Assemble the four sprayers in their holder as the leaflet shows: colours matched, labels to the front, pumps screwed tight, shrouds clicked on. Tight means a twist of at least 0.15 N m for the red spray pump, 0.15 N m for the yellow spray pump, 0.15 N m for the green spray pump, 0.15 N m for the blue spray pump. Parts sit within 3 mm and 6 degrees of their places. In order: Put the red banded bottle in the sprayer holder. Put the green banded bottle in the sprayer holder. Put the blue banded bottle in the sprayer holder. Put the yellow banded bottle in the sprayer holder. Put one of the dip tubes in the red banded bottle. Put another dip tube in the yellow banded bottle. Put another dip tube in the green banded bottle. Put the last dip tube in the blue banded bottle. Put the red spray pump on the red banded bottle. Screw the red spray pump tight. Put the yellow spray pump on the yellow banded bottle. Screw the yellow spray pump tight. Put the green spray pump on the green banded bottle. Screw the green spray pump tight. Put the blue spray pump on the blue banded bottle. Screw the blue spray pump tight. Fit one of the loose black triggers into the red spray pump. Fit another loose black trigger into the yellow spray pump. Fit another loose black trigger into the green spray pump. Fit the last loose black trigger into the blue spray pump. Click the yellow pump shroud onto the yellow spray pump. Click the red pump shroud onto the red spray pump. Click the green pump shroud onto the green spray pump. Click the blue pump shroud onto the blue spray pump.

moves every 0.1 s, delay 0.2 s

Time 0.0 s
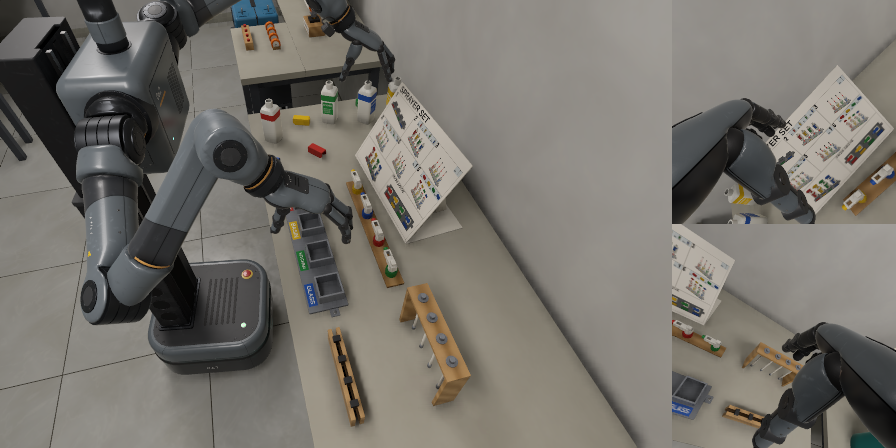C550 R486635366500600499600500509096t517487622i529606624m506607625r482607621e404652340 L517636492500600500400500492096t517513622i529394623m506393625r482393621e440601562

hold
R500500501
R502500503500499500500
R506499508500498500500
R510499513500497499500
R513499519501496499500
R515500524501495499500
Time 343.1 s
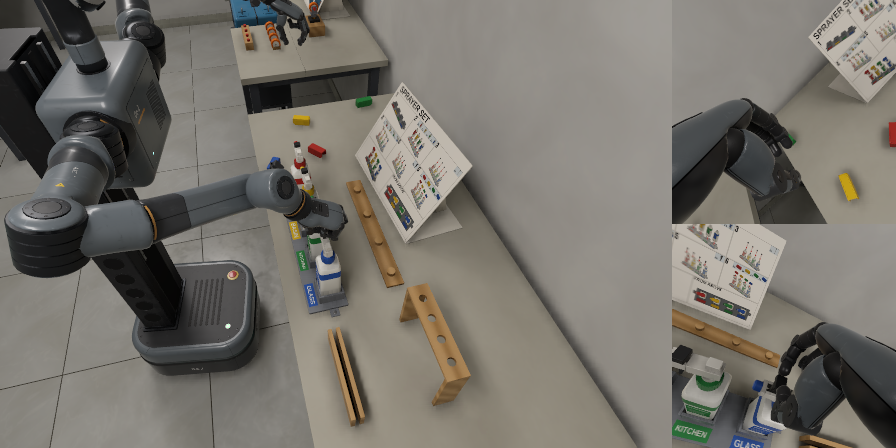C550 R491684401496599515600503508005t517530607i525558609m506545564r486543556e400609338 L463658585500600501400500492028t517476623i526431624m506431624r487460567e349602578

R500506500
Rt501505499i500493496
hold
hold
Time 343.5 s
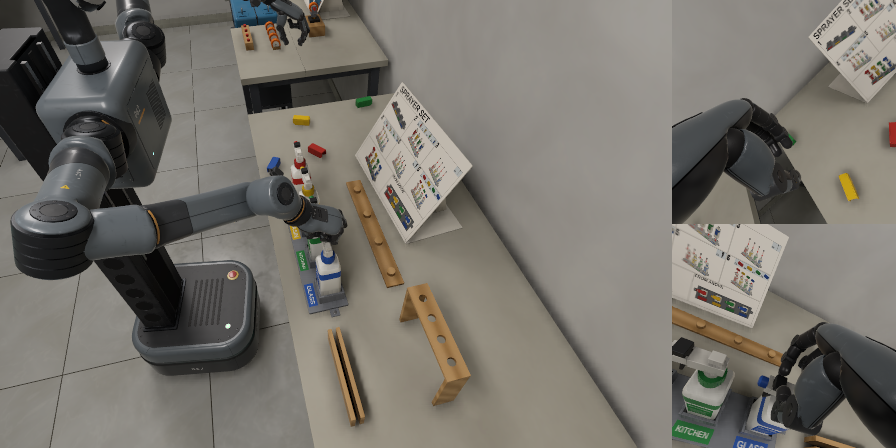C550 R491688401496599516600502508005t517530607i525558609m506545564r486543556e401610338 L463658585500600501400500491028t517476623i526431624m506431624r487460567e349602578

Rt501503499i500497498 L501508500500494500500t499507500i501494500m500493500
R500500499t500501499i500501500 L502517500500487500500t499511500i501489500m500489500
R501499499t500500499i500502500 L503527498500481500500
R501497500t500498499i500503500 L503533498500475500500t500506500
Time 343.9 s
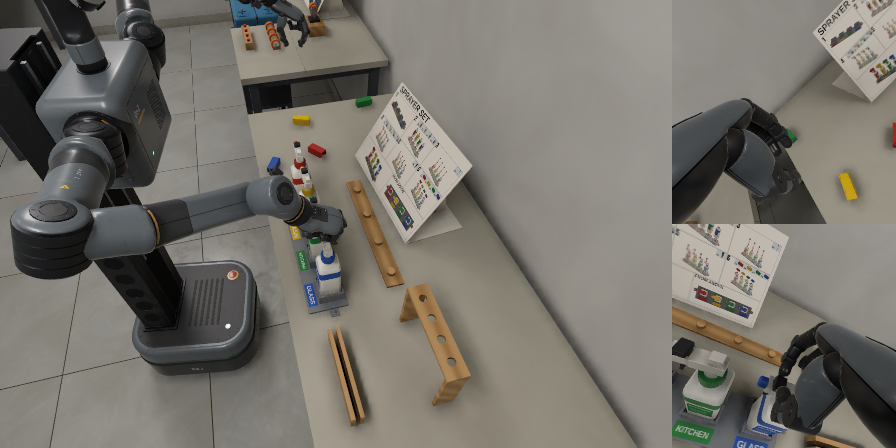C550 R491687401496599516600502508005t517529608i525557609m506545564r486543556e401610338 L463660585499600501401499485034t517478623i526428624m506428624r487460567e349601578

R500489499t500497500i500503500 L504537498500472500500
R498480495499500500500t500496500i500506500m500499504r500498504 L504540498501471499500
R496474482498500500500t500499500m500500506r500497506 L504540498501470499500
R493471469497500500500m500500506r500498507 L504540498500470499500
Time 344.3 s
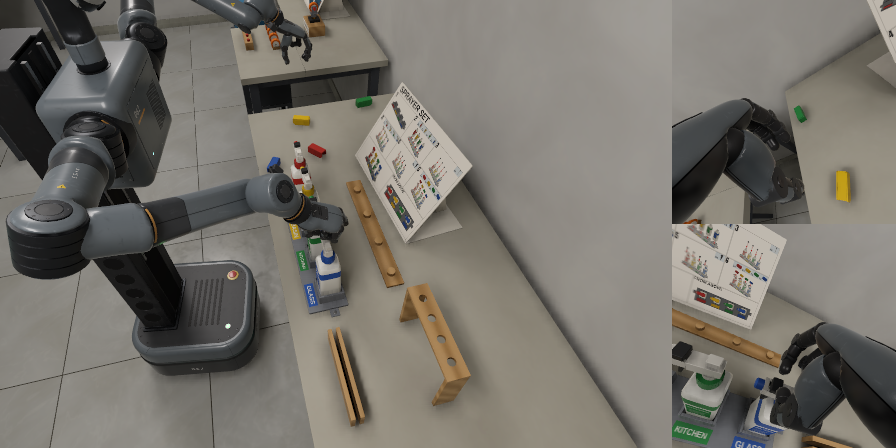C550 R491684400496599516600502508009t517528607i525561609m506545564r486543556e400610338 L465675584499600500414499449050t516486623i527420624m506420624r487460567e355602580

R491472462497500500500m500500506r500499506 L504540498500470500500
R490474458496500500500m500500505r500500504 L503540498501471500500
R491475457496500500500r500500503 L504543499501471500500
R491475457496500500500m500500502e472504499 L504547499500472500500
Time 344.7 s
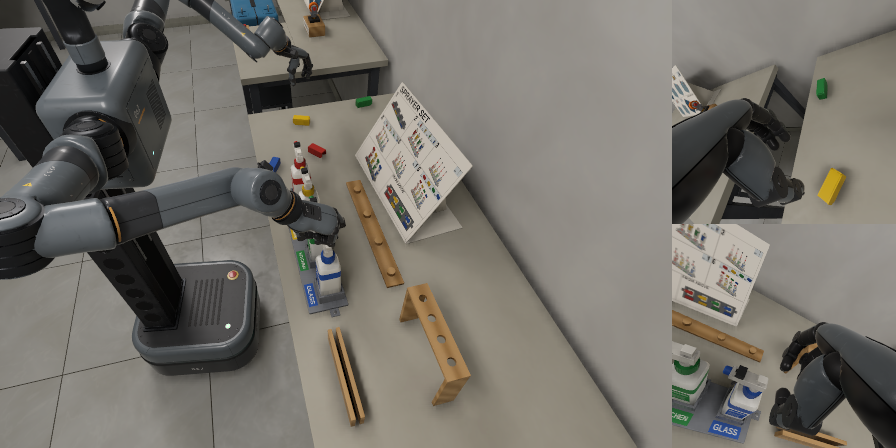C550 R488672386497599511600502508011t517527607i526565609m506544572r487540564e388607337 L467693583499600500445499416050t516487623i527420624m506420624r487460567e369610584

R491476457496500500500 L503547499500476500500e536528499
R491476457496500500500 L502545499501482500500
R491479457496500500500 L501536499501490499500
R491484460496501500500 L499526499500496500500
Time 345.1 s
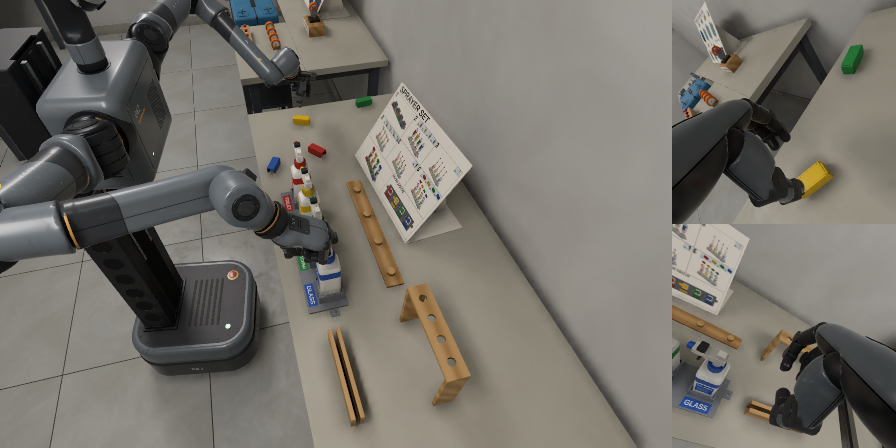C550 R484661367498600505600501508011t517527607i526565609m506544574r487540566e375608336 L468713583499600499482499402050t517487623i527420624m506420624r487460567e385623586

R493496471 L500512500
R496509485499500500500 L500504500
R499509494499500500500 L500500500
hold
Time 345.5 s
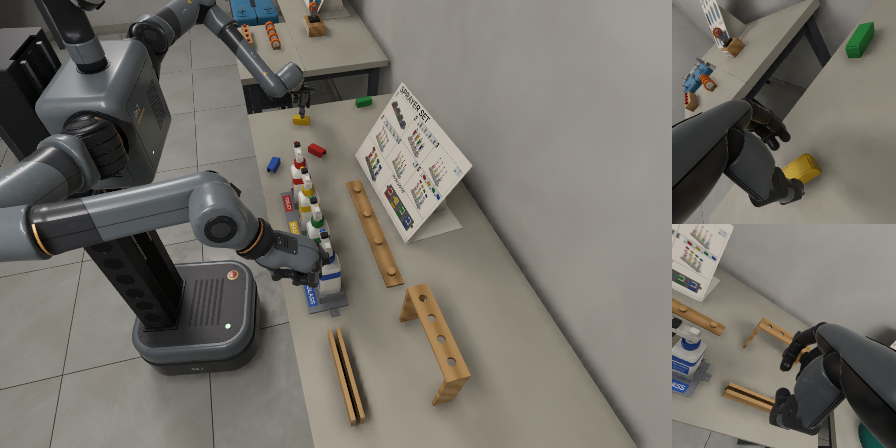C550 R480657352499600501600501507011t517527607i526565609m506544574r487540567e368609337 L468723583499600499488499401050t517487623i527420624m506420624r487460567e391630585

hold
hold
hold
L500505500t500496500i500503500m500502500
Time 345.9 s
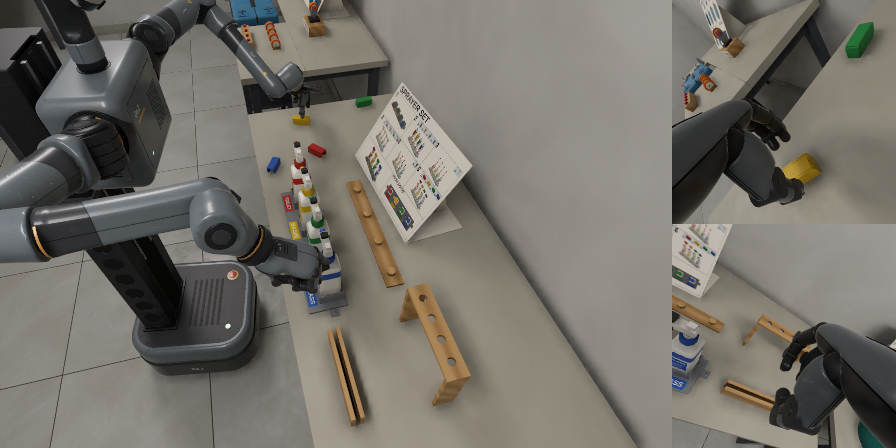C550 R480658351499600500600501507011t517527607i526565609m506544574r487540567e368609337 L468723583499600499488499401050t517487623i527420624m506420624r487460567e391630585

L501511500500500499500t500494500i500505500m500504500
L501516500m500504500
L500519500t500496500i500505500m500504500
L500517500t500496500i500504500m500504500
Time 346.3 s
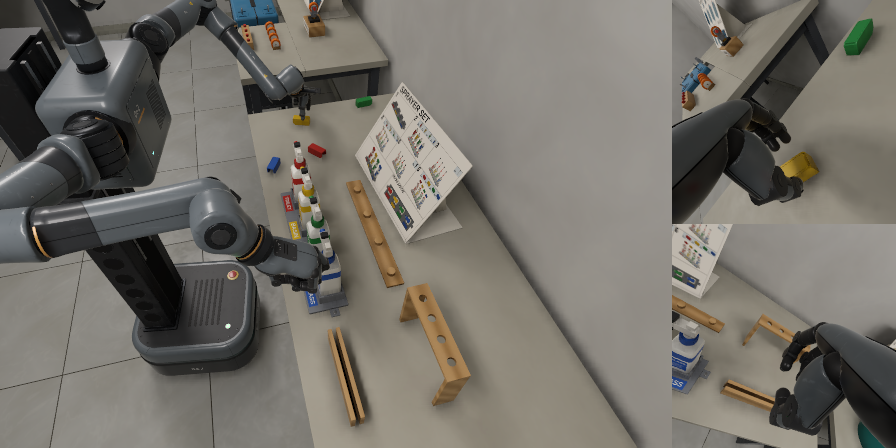C550 R480658351499600500600501507011t517527607i526565609m506544574r487540567e368609337 L469726583500600500488500401043t517483623i526423624m506423624r487460567e391631585

L500513499i500504500m500504500
L499507500t500497500i500504500m500504500
Lt500497500i500504500m500504500
Lt500496500i500504500m500504500
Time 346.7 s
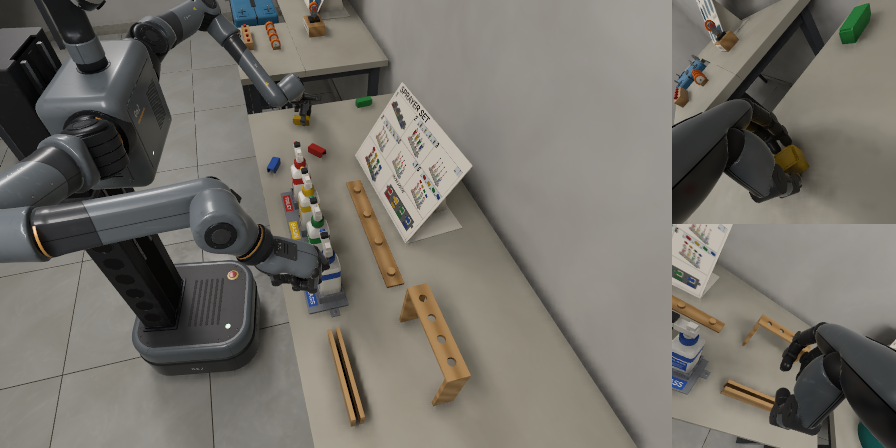C550 R480658351499600500600501507011t517527607i526565609m506544574r487540567e368609337 L469733583500600499488499401035t517479623i526428624m506428624r487460567e393635584

Li500504500m500504500
Lt500496500i500504500m500504500
Lt500496500i500504500m500504500
Lt500496500i500504500m500504500
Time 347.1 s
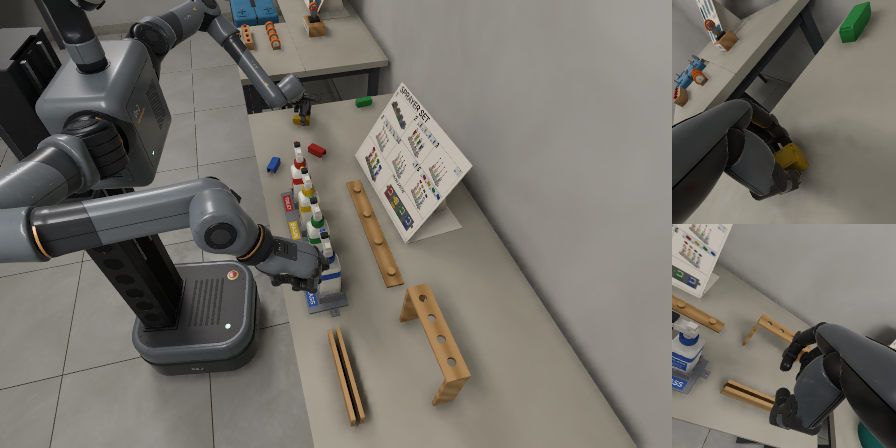C550 R480658351499600500600501507011t517527607i526565609m506544574r487540567e368609337 L468733583500600499488500401026t517475623i525433624m506433624r487460567e393635584

Li500502499m500501499
L500498499t502485496i500506498m500506498r500500498
L501489498t503474491i499511496m500511495r500500497
L502478495500501500500t503471489i499513496m500513495
L505469482501504501500i499515495m500514494r500500497
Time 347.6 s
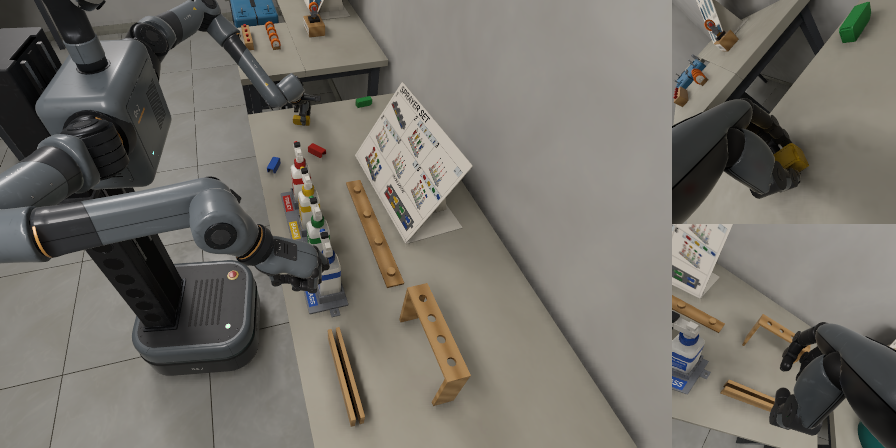C550 R480658351499600500600501507011t517527607i526565609m506544574r487540567e368609337 L468733583500600499488500401022t517473624i525435624m506435624r487460567e393635584

Re500501500 L509465469501508502500r500500497e505487498
L512469459501510503500e512491496
L513474454501511503500r500500497e516498494
L514479451501512503500e520502493
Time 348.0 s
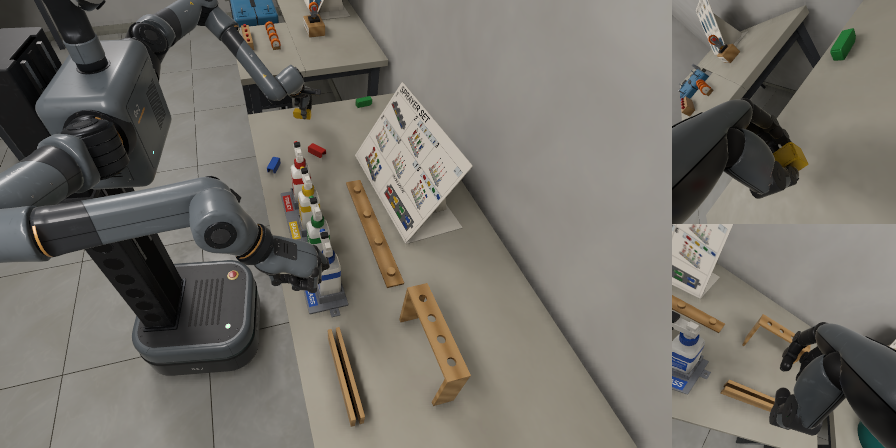C550 R480658351499600500600501507011t517527607i526565609m506544574r487540567e368609337 L471720575499600500482500402020t516471623i525435624m506435624r487460563e393630584

L514481450501512504500e526504490
L514482450501512504500r500499497e528504487
Re500503499 L514481450501512503500
L514481450501512503500
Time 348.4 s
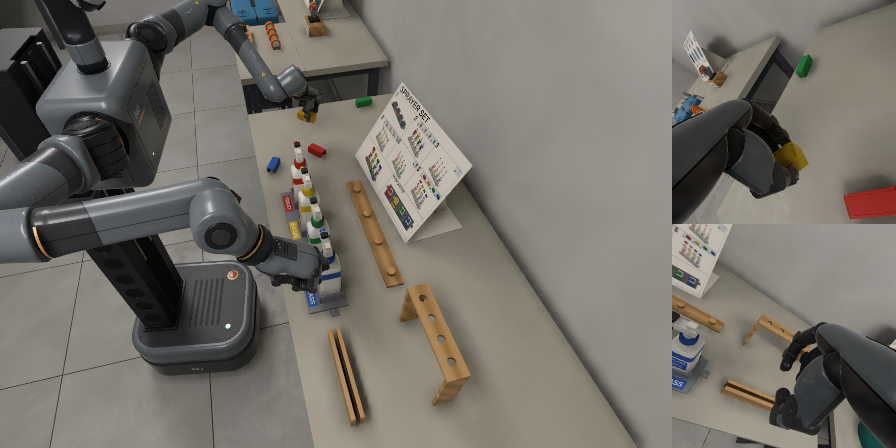C550 R480658351499600500600501507011t517527607i526565609m506544574r487540567e368609337 L476710554495600503465501406020t516471623i525435624m506435624r487460560e402630581

L514481450500512504500
L514481450500512504500r500499499
L513482450500512503500e529499476
L512482449500512503500e528497474
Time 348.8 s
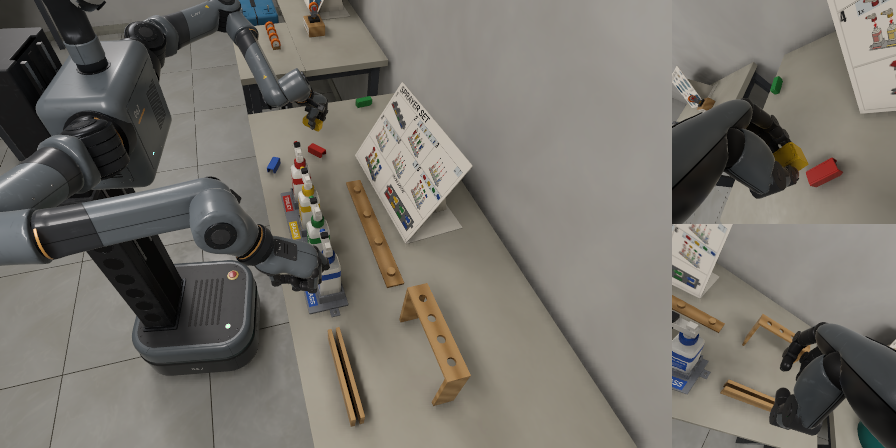C550 R480658351499600500600501507011t517527607i526565609m506544574r487540567e368610337 L483702531490599506448500415020t516471623i525435624m506435624r487459557e414632573

L511481450500512504500e527496472
L510481449499512504500e526494470
L508481449499512504500
L506481449499512504500
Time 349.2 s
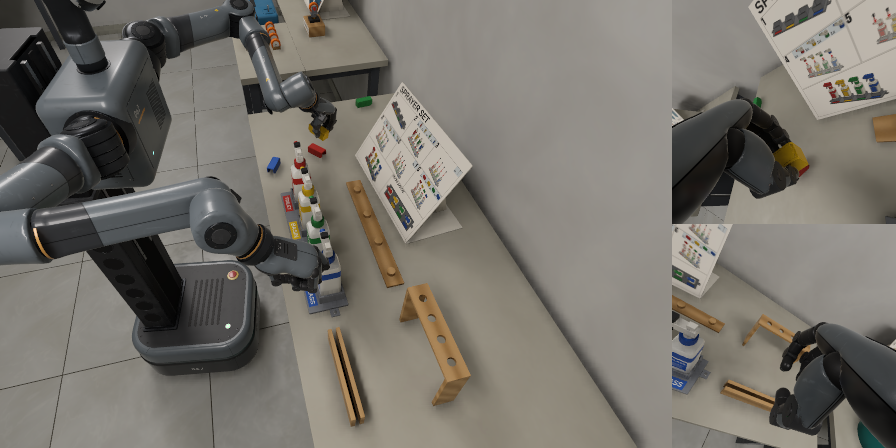C550 R480659351499600500600501507011t517527607i526565609m506544574r487540567e368610337 L488693509486599508433497426020t516471623i525435624m506435624r487458557e427631562

L505481449499512504500e519488466
Re500497500 L501481449499512503500e516480463
L497481449499511503500e514483465
L492482449499511504500e511482466
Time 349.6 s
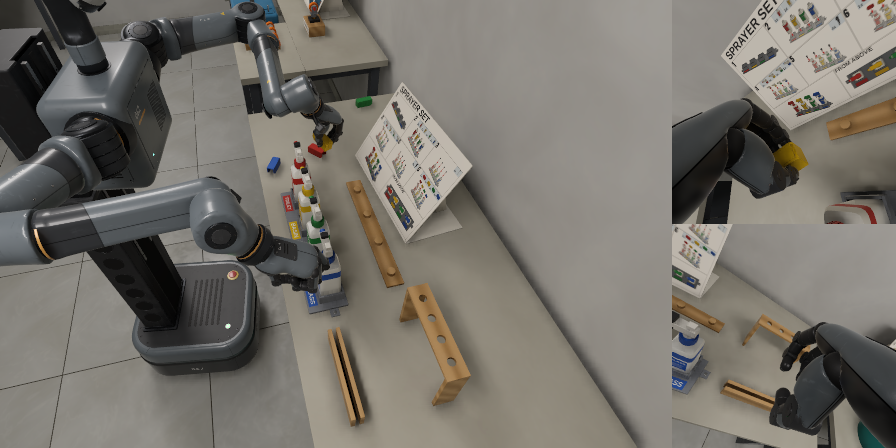C550 R480658351499600500600501507011t517527607i526565609m506544574r487540567e368611337 L491685486481598511421491440020t516471623i525435624m506435624r487458556e437628547

L487483450499511504500e508479466
L483484452499511504500
L482490455499510504500
L487501469499507502500
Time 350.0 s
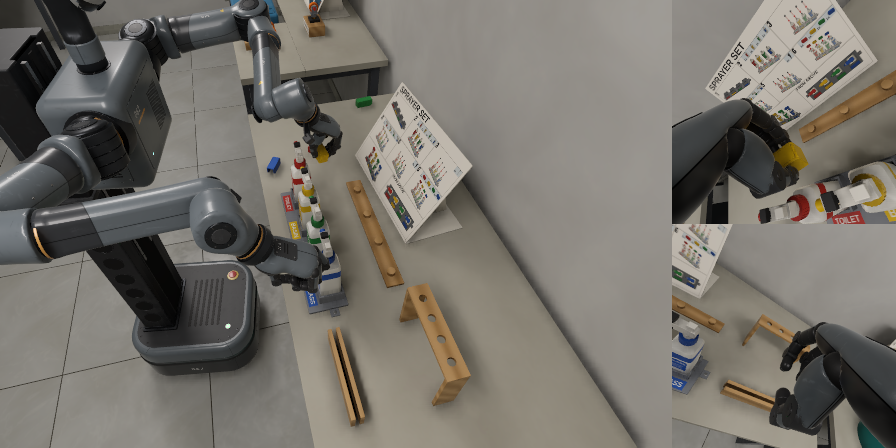C550 R480658351499600500600501507011t517527607i526565609m506544574r487540567e368610337 L487677463478597513412486454020t516471623i525435624m506435624r487458556e442619531

L493512484499504501500
L497510494
hold
L500500500
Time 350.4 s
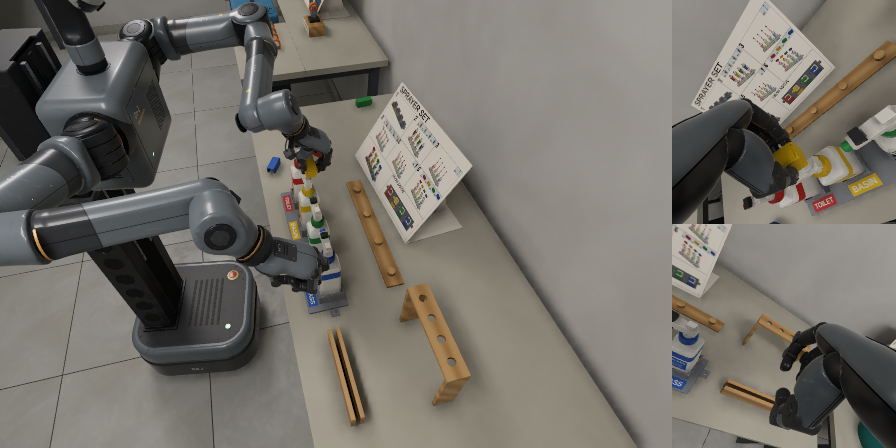C550 R480659351499600500600501507011t517527607i526565609m506544574r487540567e368610337 L481677449475596515408482465020t516471623i525435624m506435624r487458556e444619521

L500500500
hold
L500502500
L499503500
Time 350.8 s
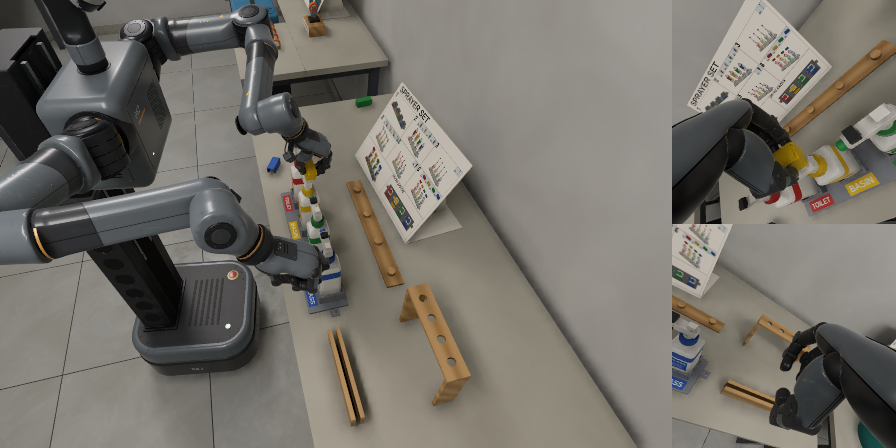C550 R480658351499600500600501507011t517527607i526565609m506544574r487540567e368610337 L481678449475596515408482465020t516471623i525435624m506435624r487458556e444620521

L499503500500500501500
L499503499
L499504499
L500505500
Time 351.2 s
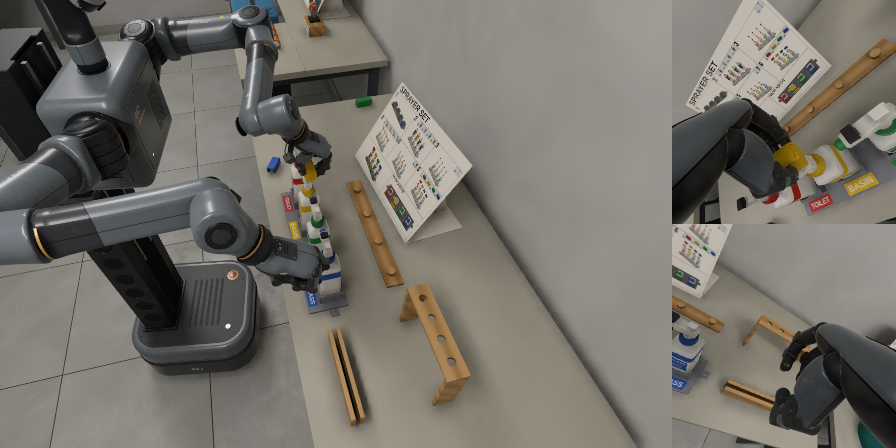C550 R480658351499600500600501507011t517527607i526565609m506544574r487540567e368610337 L481679449475596515408481465020t516471623i525435624m506435624r487458556e444620521

L500505500
L499504500
L498503500
L498502500
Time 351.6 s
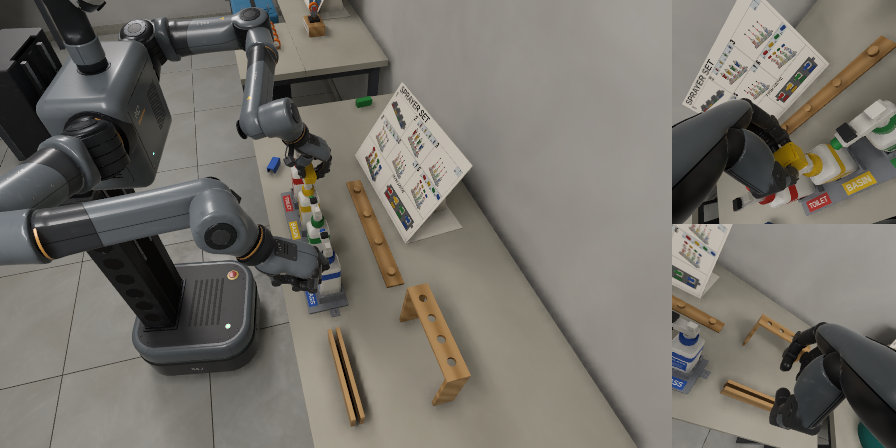C550 R480658351499600500600501507011t517527607i526565609m506544574r487540567e368610337 L481681448474595515408481465020t516471623i525435624m506435624r487458556e444621520

L498502500500500499500
L497502499500501498500
L497502500500502495500
L497503501499502491500
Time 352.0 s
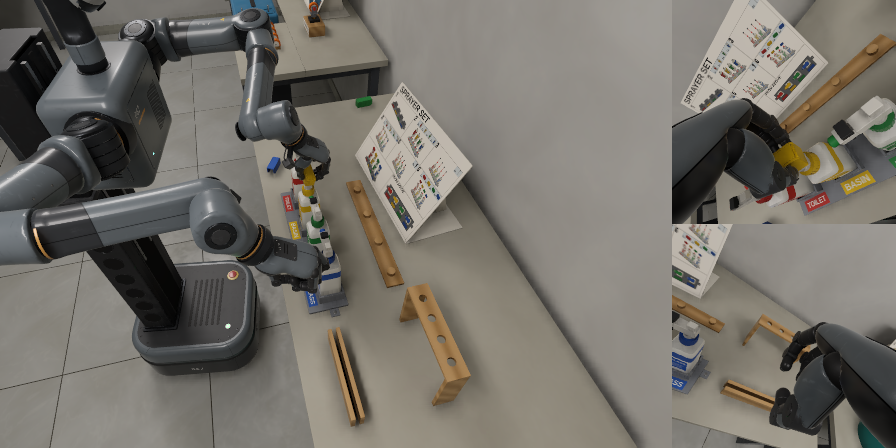C550 R480658351499600500600501507011t517527607i526565609m506544574r487540567e368610337 L480682448475596515408481465020t516471623i525435624m506435624r487458556e444622520

L497504502497502488500e499498509
L497505503495502488500e498497514
L497505504492502490500
L498505504491501493500
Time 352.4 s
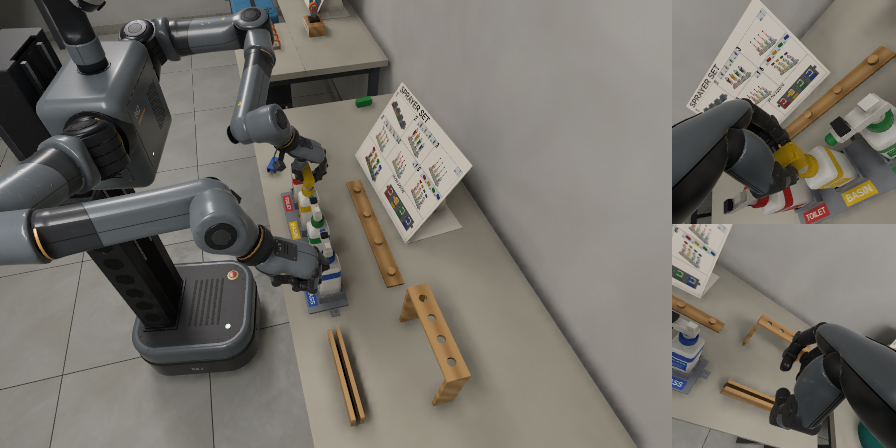C550 R480658351499600500600501507011t517527607i526565609m506544574r487540567e368610337 L479684448488598514406492468020t516471623i525435624m506435624r487458556e444622523

L499505503493500496500
L499505502495500499500
L499505501498500500500
L500505501
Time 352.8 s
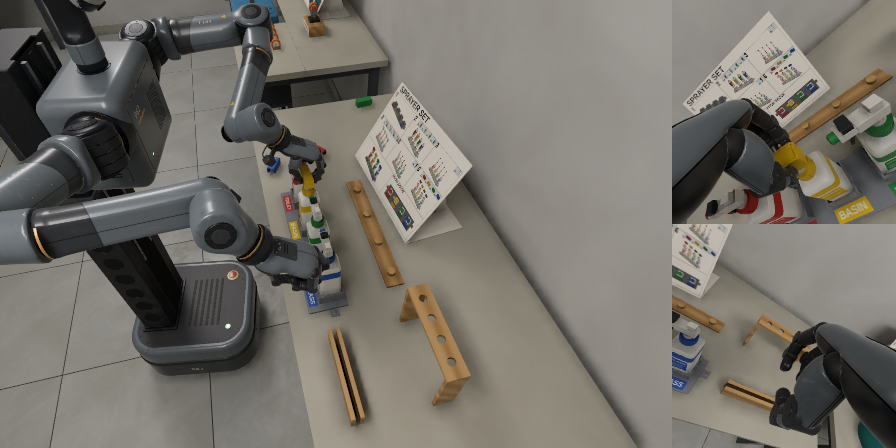C550 R480658351499600500600501507011t517527607i526565609m506544574r487540567e368610337 L479686449499600502405500470020t516471623i525435624m506435624r487458556e443623530

L500505501
hold
L500503500
L500500500
L500498500
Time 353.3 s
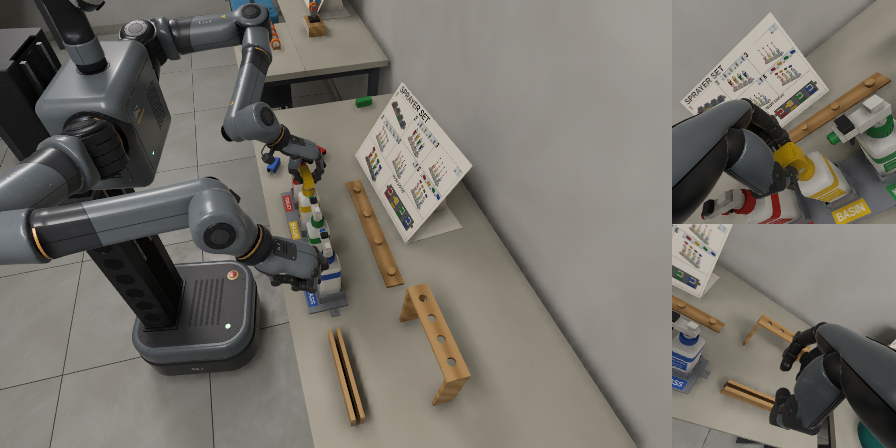C550 R480658351499600500600501507011t517527607i526565609m506544574r487540567e368610337 L479686449500600500405500470020t516471623i525435624m506435624r487458556e442624532

R500500500 L500497500
L500497500
hold
hold
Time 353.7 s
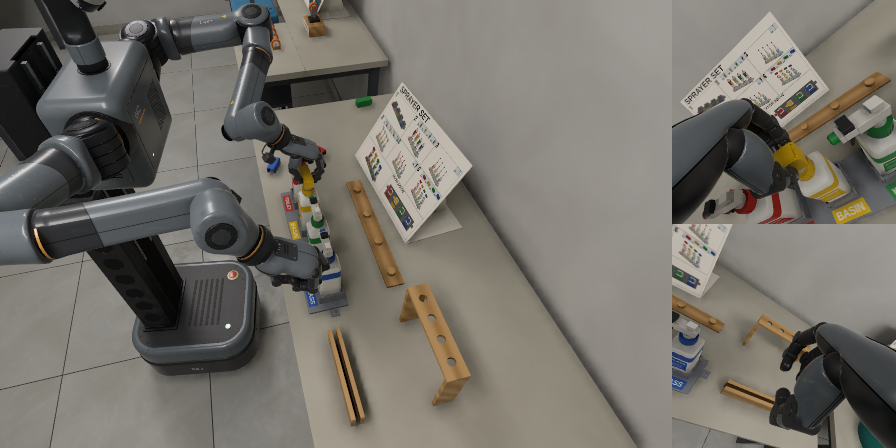C550 R480659351499600500600501507011t517527607i526565609m506544574r487540567e368610337 L479686449499600501405500470020t516471623i525435624m506435624r487458556e442623532

hold
L500500501500502499500
L500501501500504499500
L499501501499504500500
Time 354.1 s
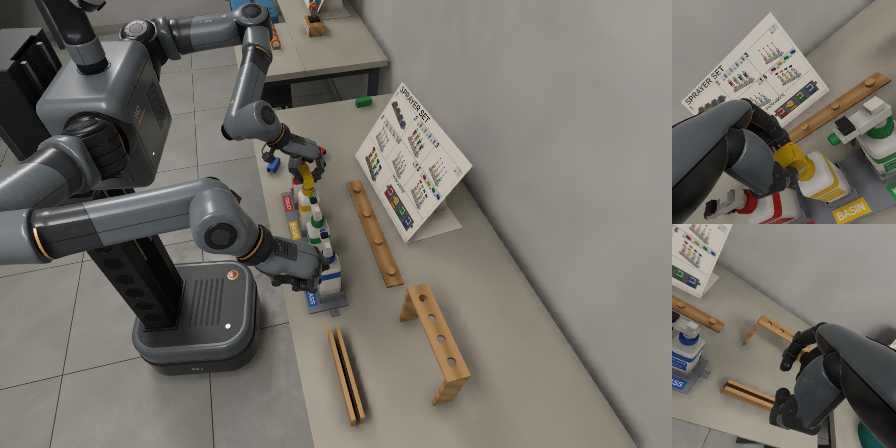C550 R480659351499600500600501507011t517527607i526565609m506544574r487540567e368610337 L479685449500600501405500470020t516471623i525435624m506435624r487458556e442623532

L499501501
L500501500500500500500
hold
hold
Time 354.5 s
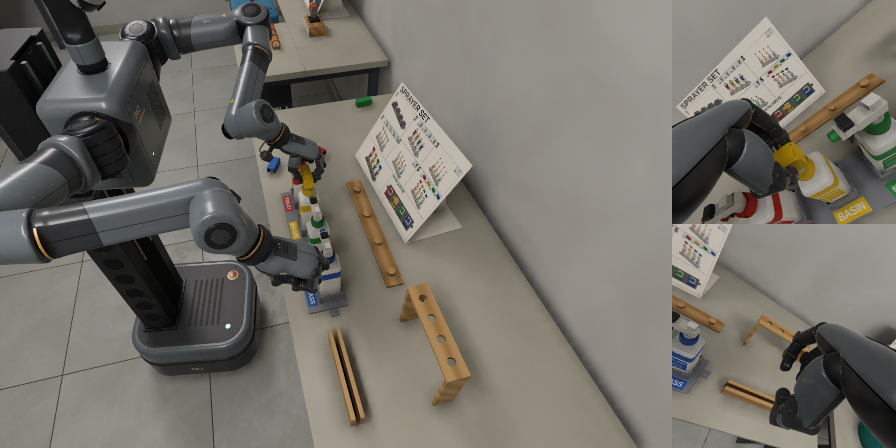C550 R480658351499600500600501507011t517527607i526565609m506544574r487540567e368610337 L479686450500600500403500474020t516471623i525435624m506435624r487458556e442623533

hold
Lt503479493i499511497m500511496r500499500
Lt501493498i500504499m500504499r500499500
Lt500501500i500499500m500499500r500501500
Lt500501500i500499500m500499500r500501500
Lt500501500i500498500m500498500
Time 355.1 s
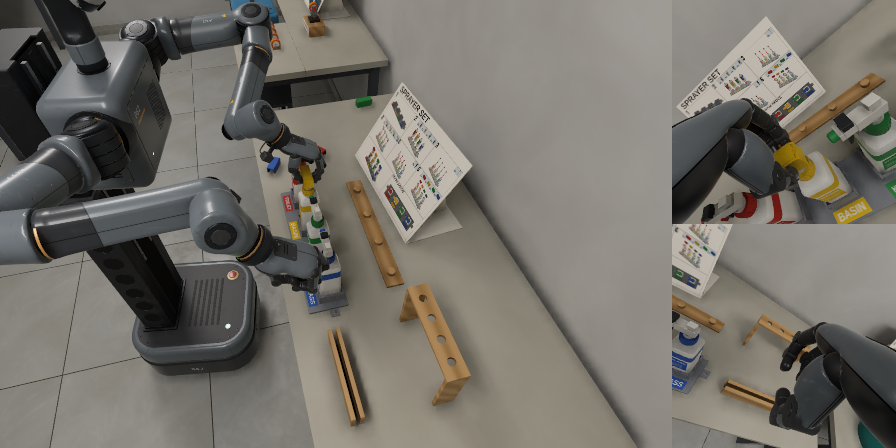C550 R480659351499600500600501507011t517527607i526565609m506544574r487540567e368610337 L479686450500600500403500474020t517472623i525435624m506435624r486457556e442624533

Lt500501500i500498500m500498500
Lt500506500i501494500m500494500r500500502
Lt500513500i501489500m500489500r500501505
Li501489500m500489500r500502506
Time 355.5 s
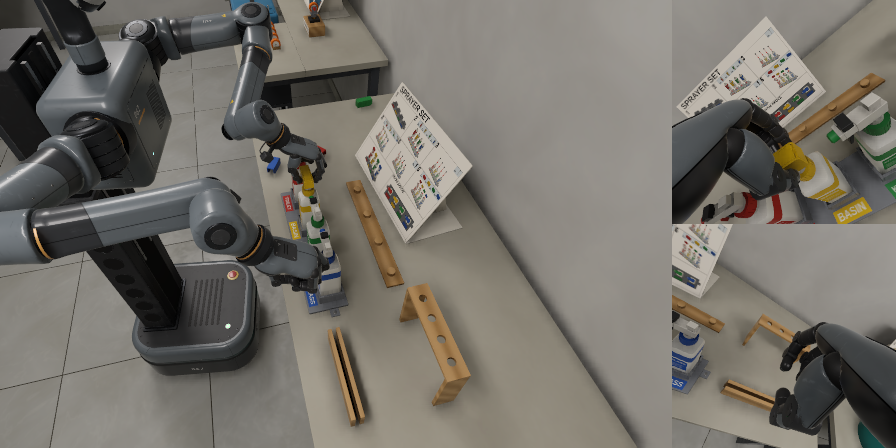C550 R480659351499600500600501507011t517527607i526565609m506544574r487540567e368610337 L479686450500600500403500474026t516474623i525432624m506432624r487458556e442624533

Lr500502506
Lt500503500r500500505
Lr500500504
hold
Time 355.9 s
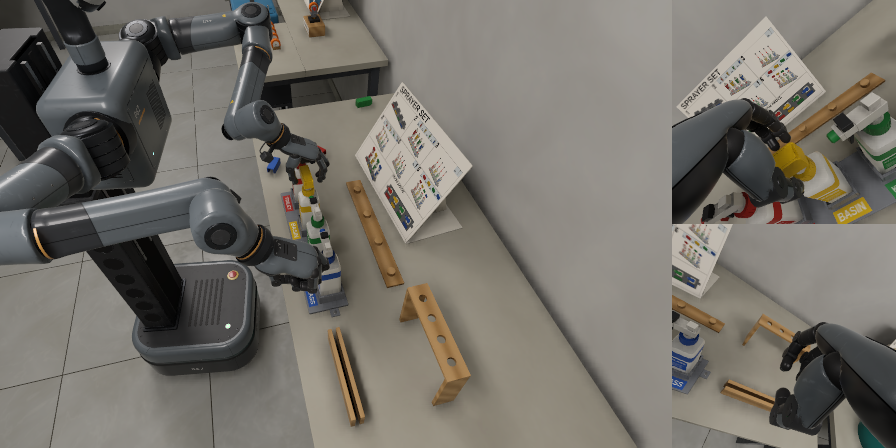C550 R480659351499600500600501507011t517527607i526565609m506544574r487540567e368610337 L479686450500600500403500474049t516486623i526421624m506421624r487460563e442624533

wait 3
L500499500
L500498500
L500496501
L500487501
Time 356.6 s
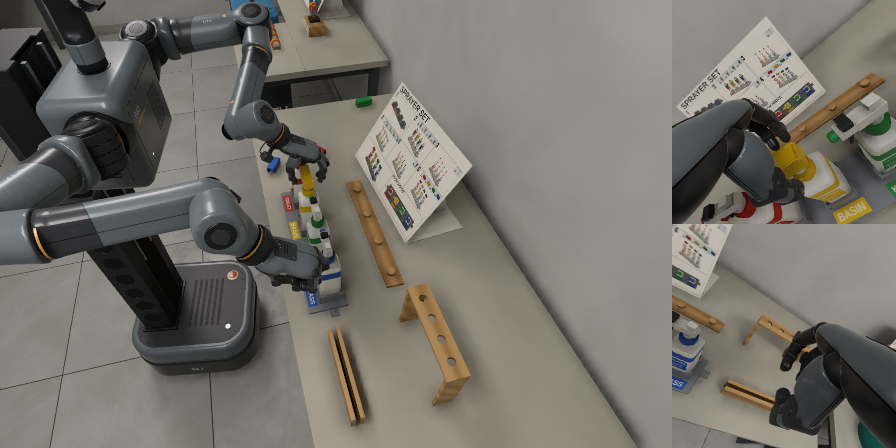C550 R480659351499600500600501507011t517527607i526565609m506544574r487540567e368610337 L479686450500600500403500474050t516487623i527420624m506420624r487460566e442624533

L501478503
L510475513500497500500
L520479526500494500500e493486517
L526494536500492500500
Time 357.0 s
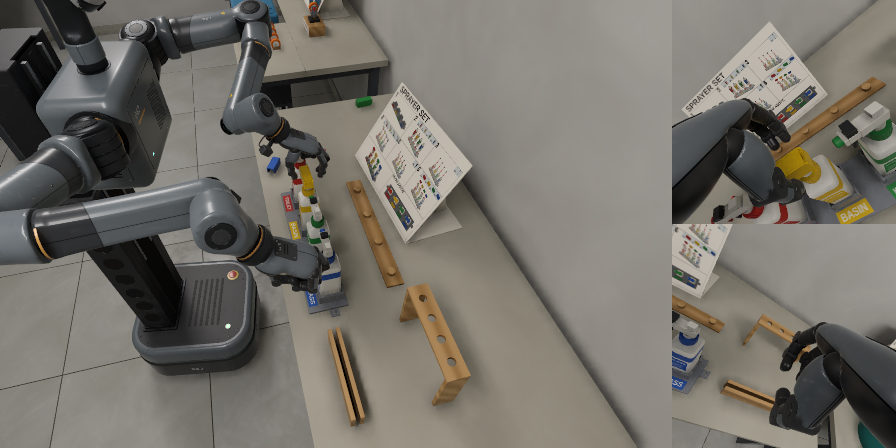C550 R480659351499600500600501507011t517527607i526565609m506544574r487540567e368610337 L479680450500600500403500474050t516487623i527420624m506420624r487460566e442621534

L526510542500491500500
L519520547500490500500
L510522549500490500500
L502522549500490500500e484507530
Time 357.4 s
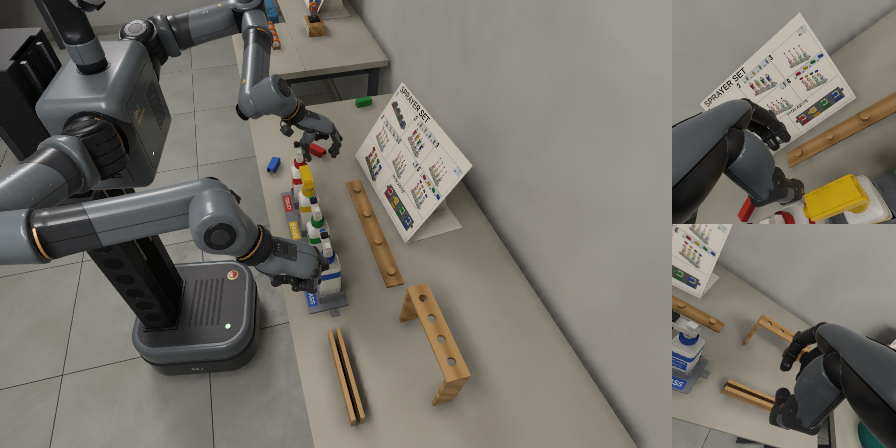C550 R480659351499600500600501507011t517527607i526565609m506544574r487540567e368610337 L489677465500600500407500463050t516487623i527420624m506420624r487460566e438619543

L497521549500489500500e483504527
L494521549500489500500e481505527
L491523549500489500500e478506529
L489522549500489500500e477505526
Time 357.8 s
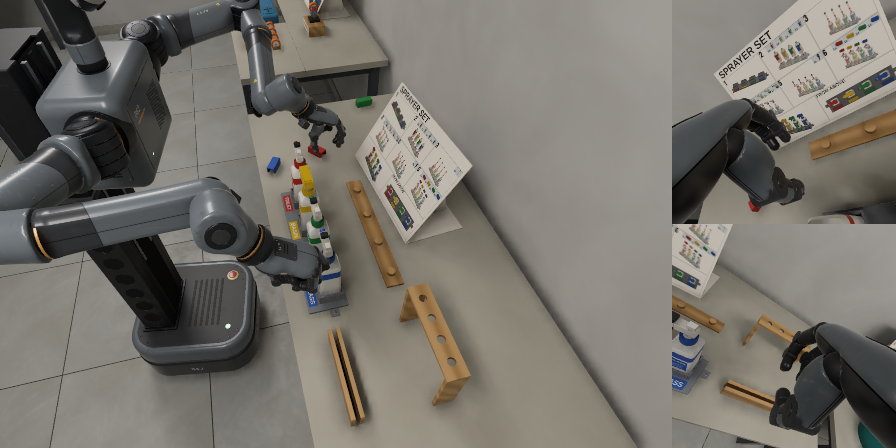C550 R480658351499600500600501507011t517527607i526565609m506544574r487540567e368610337 L491687487500600500414500449050t516487623i527420624m506420624r487460566e431623556

L488522549501489500500e477503524
L488521548501490500500
L488522548500490500500
L488525547500490501500
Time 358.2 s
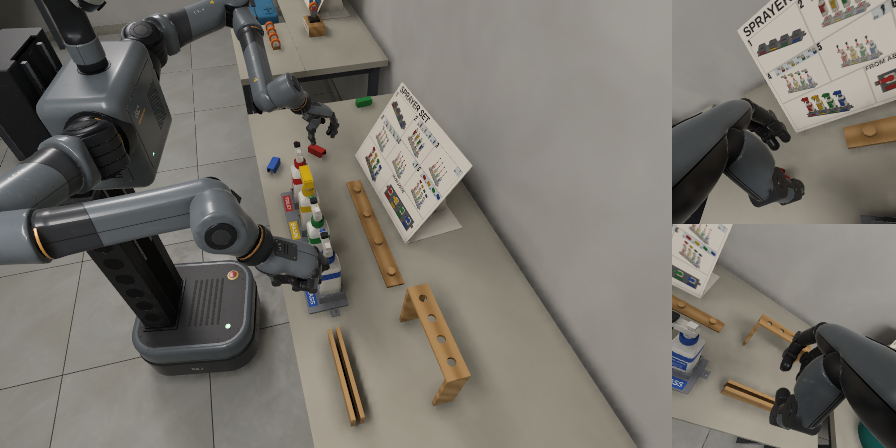C550 R480658351499600500600501507011t517527607i526565609m506544574r487540567e368610337 L487697509500600500424500435050t516487623i527420624m506420624r487460566e421625568

L488527545500490501500
L489532540500491500500
L491535533500493500500e489508507
L495533520500496500500e498508501
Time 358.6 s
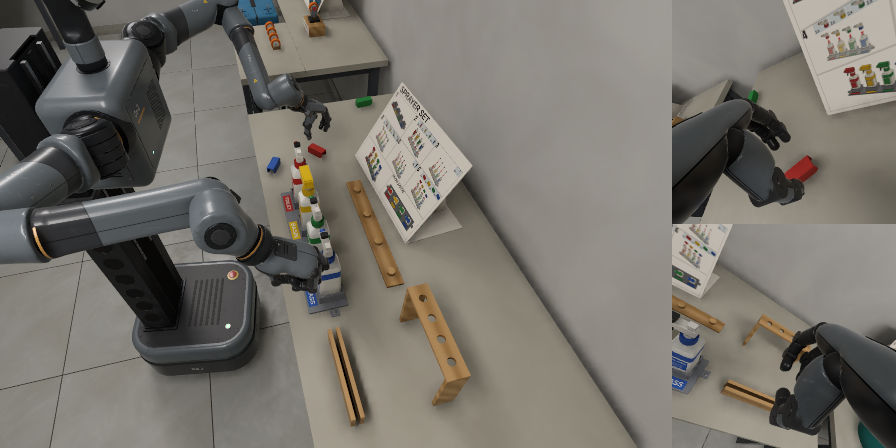C550 R480659351499600500600501507011t517527607i526565609m506544574r487540567e368609337 L482708529500600499435499424050t516487623i527420624m506420624r487460566e410627576

L499526508
L499515501
hold
hold
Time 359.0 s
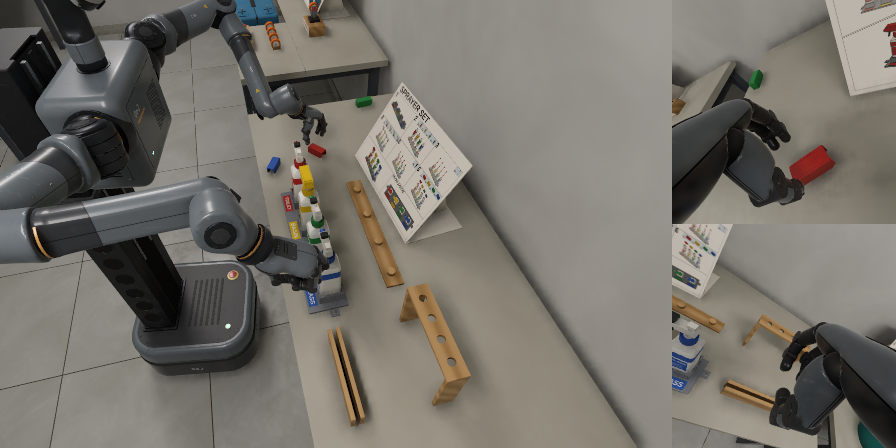C550 R480658351499600500600501507011t517527607i526565609m506544574r487540567e368610337 L479722539500600499440499420050t516487623i527420624m506420624r487460566e408631577

L500499500
hold
hold
hold
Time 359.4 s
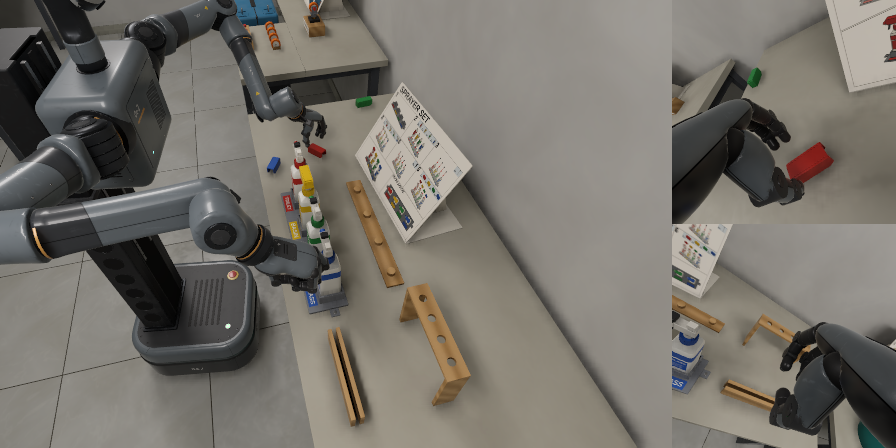C550 R480659351499600500600501507011t517527607i526565609m506544574r487540567e368610337 L479723539500600499440499420050t516487623i527420624m506420624r487460566e408632577

L501499500500499500500
hold
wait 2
L500505501t500494500i500505500m500505500
L500511500501501500500
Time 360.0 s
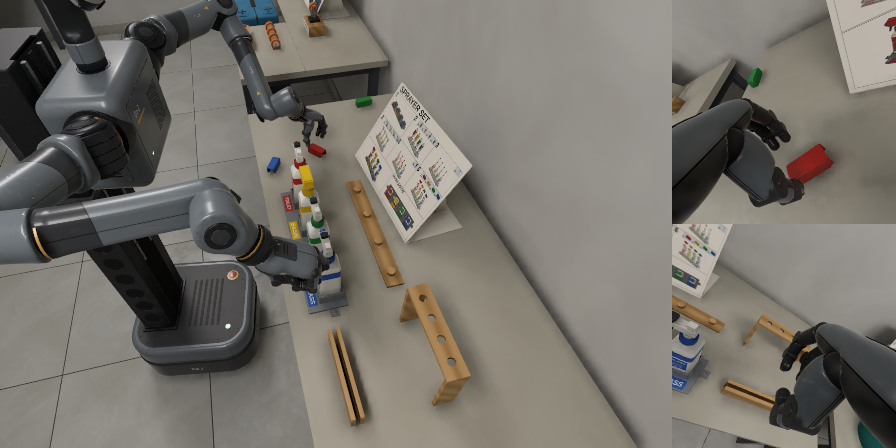C550 R480659351499600500600501507011t517527607i526565609m506544574r487540567e368610337 L479723539500600499441499419050t516487623i527420624m506420624r487460566e408632577

L500517500
L500520500t500496500i500504500m500504500
L500518500t500497500i500504500m500504500
L499513500t500497500i500504500m500504500
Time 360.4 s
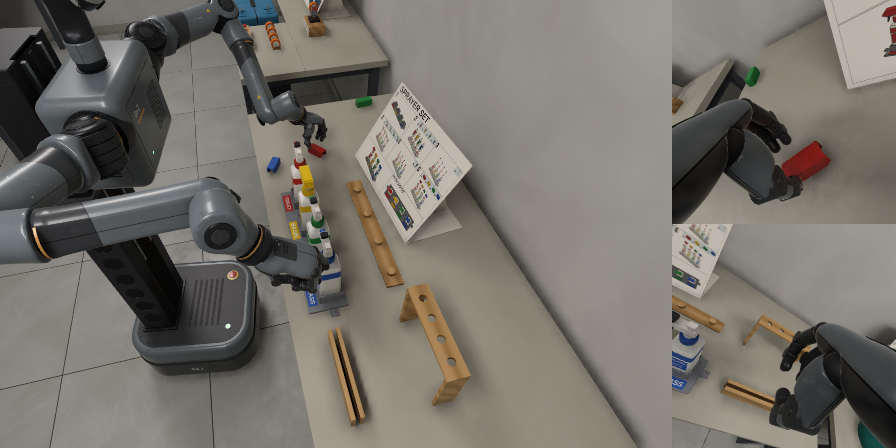C550 R480658351499600500600501507011t517527607i526565609m506544574r487540567e368610337 L480727539500600500440500420041t516482623i526425624m506425624r487460566e409635576

L499507500t500497500i500504500m500504500
Lt500496500i500504500m500504500
Lt500496500i500504500m500504500
Lt500496500i500504500m500504500
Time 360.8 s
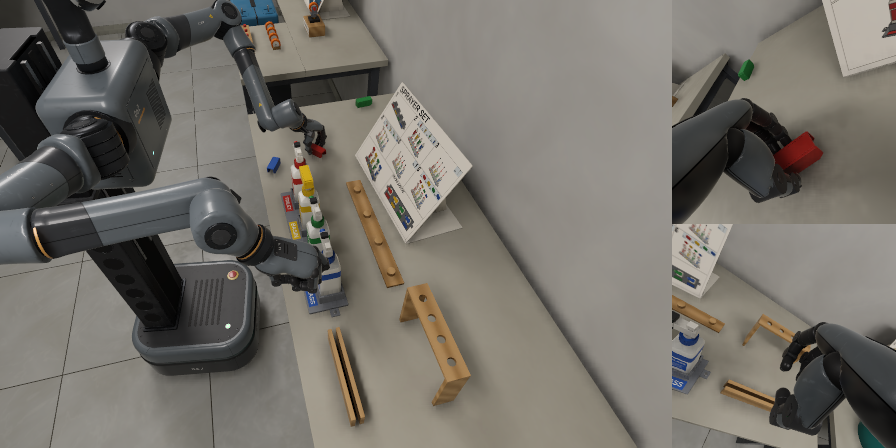C550 R480659351499600500600501507011t517527607i526565609m506544574r487540567e368610337 L479733539500600500440500420033t516479623i526429624m506429624r487460566e410638575

Lt500496500i500504500m500504500
Lt500496500i500504500m500504500
Lt500501500i500502500m500499500
Lt501490498i500504499m500504499r500500499
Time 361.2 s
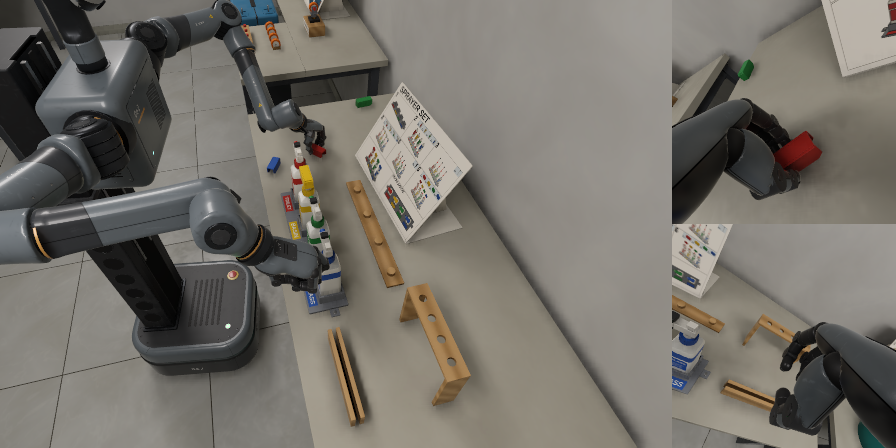C550 R480659351499600500600501507011t517527607i526565609m506544574r487540567e368610337 L479733539500600500440500420024t516474624i525434625m506434624r487460566e410638575

L500498500t502479493i499509497m500509496r500500497
L500489500t503470489i499513495m500514494
L500477500500501500500r500500497
L501465498500504500500i499515495m500514494r500500497e493480506
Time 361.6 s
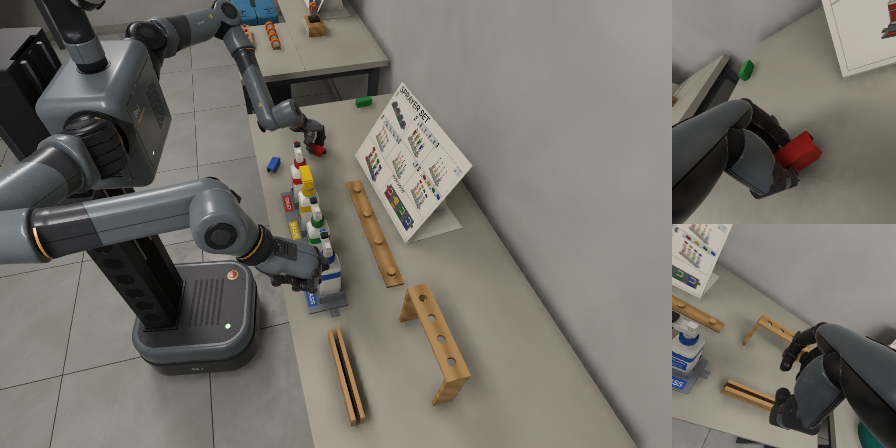C550 R480659351499600500600501507011t517527607i526565609m506544574r487540567e368610337 L479732539500600500440500420021t516472623i525435624m506435624r487460565e410638575

L501456494501508500500t504473490r500500497e490474507
Re500501500 L502452490501516499500r500500497e486473508
L502453486502523500500r500500497
L503460483502527500500
